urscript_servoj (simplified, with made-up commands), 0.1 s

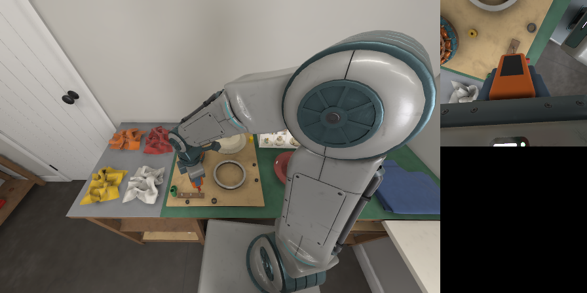R joints -17 10 37 128 -9 44 117, 286 281 179, -1 0 -100, -84 -55 1, 42. Torso joints 530. Base. Camera 0 159 717, 64 7 -77, 10 -99 0
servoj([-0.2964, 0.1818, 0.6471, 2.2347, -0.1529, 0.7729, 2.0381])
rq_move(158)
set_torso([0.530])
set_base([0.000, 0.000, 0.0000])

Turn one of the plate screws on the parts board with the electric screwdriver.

servoj([-0.3073, 0.1761, 0.6363, 2.2404, -0.1523, 0.7668, 2.1004])
rq_move(181)
set_base([0.000, 0.000, 0.0005])
